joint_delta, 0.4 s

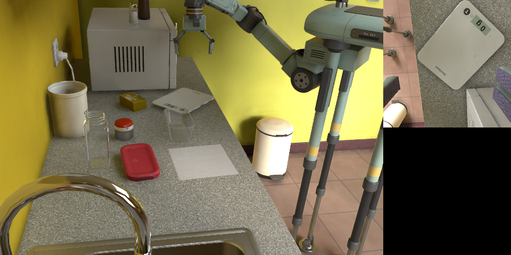R joints 6 121 -71 78 -54 107 -47, 575 345 196, -10 9 -99, 74 67 -1, 120. Torso joints 583. Camera -315 1574 647, 52 -72 -46, -80 -60 4

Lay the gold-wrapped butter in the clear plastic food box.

R418461450410431452632500
